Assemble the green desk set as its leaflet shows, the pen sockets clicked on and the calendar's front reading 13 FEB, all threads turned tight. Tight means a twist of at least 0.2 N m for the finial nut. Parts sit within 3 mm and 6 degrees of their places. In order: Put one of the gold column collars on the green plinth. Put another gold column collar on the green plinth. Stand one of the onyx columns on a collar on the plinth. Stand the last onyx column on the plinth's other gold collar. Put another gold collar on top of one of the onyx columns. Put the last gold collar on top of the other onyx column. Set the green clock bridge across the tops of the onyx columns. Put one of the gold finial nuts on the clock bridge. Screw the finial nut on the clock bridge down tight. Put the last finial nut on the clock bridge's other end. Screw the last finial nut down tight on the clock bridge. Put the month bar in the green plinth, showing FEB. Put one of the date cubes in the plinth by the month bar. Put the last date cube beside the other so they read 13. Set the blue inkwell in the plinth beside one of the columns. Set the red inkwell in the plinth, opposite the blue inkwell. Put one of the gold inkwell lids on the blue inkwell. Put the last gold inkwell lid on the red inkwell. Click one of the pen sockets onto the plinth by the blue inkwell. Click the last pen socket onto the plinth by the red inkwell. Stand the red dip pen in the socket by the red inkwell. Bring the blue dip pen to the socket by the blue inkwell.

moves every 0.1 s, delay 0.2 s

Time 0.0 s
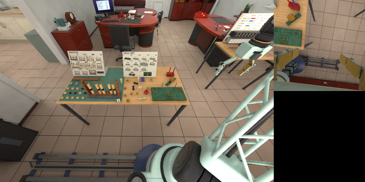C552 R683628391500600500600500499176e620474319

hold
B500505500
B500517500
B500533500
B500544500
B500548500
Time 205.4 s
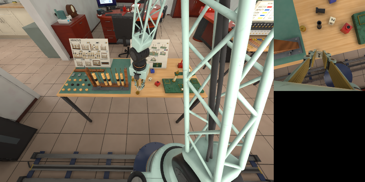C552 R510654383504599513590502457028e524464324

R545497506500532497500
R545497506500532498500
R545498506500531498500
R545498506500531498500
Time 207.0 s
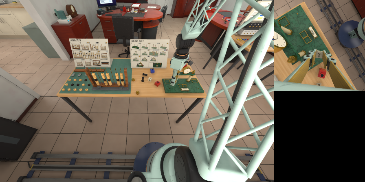C552 R586650392509599491432499427028e568468335

R545501506500530499500
R543505506500530499500
R538508505500528498500
R527512504500521498500
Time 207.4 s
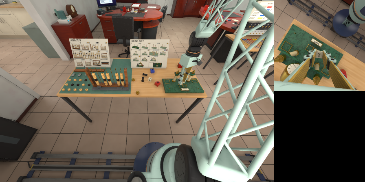C552 R605650394504599486406499465028e582472337

R515512502501514498500
R505508500501507498500
hold
hold
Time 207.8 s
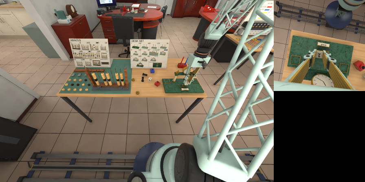C552 R617655396499599486400499499028e592478341

R500500500
R500501501
R500505501
R500509501
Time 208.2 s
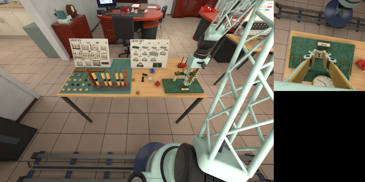C552 R617655396500599486400500499028e591477341

R500511501
R500509501
R500508500
R500507500
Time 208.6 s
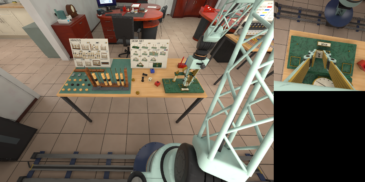C552 R617659396500599486400500499028e592480344

R500504500
R500501500
hold
hold
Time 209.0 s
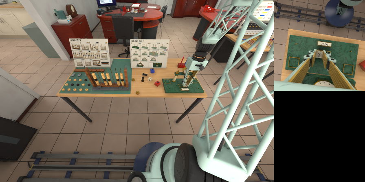C552 R617661397500599486400500499028e593481345

R500501500500500500513
hold
hold
hold
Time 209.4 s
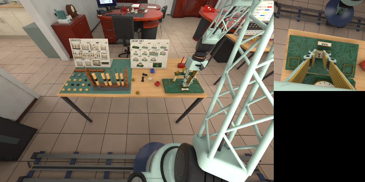C552 R617661397500599486400500499028e592481345

R500493501
R500482503
R499467505
R499455506
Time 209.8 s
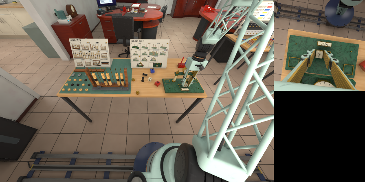C552 R617659397500599486400500499042e592479343

R500447507
R500445508
R499447507499496501500
R498448506499489501500
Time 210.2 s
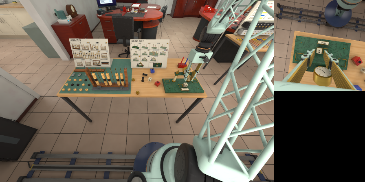C552 R617642399501599487400501499042e588472335

R492456506500482500500
R481466506500475500500
R471481507501470500500
R463496509501469501500
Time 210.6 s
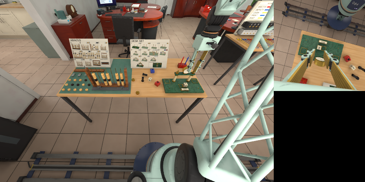C552 R615621402502599488401500485042e582464324

R460508510501469501504
R460514510500468501500
R461517510501468502500
R461519509501469503500
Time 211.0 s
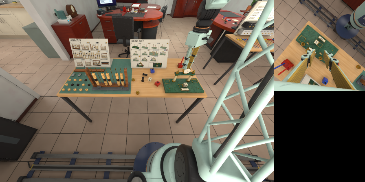C552 R601617405507599491418501443042e573461322

R461520509501469503500
R461520509501468503500
R461520509501468503500
R462519509501469504500
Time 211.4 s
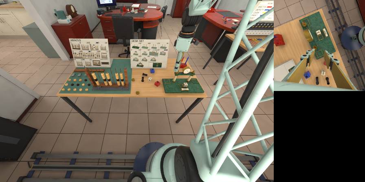C552 R584625410509600495453500411046e565462326

R461519509501469504500
R461520509501468504500
R461520509501468504500
R462520509500469503500
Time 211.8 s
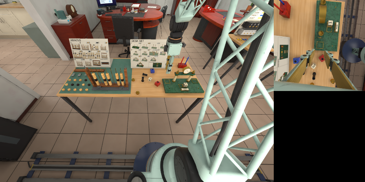C552 R568633414507600499499499400046e558465331

R462520509500469503500
R462522510500468503500
R465523509499469504500
R467526508499470503500
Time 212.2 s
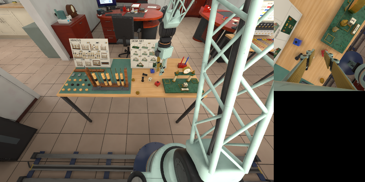C552 R551642417504600501545499411046e550470338

R476524506500475503500
R485520503500481503500
R494513501500489502500
hold
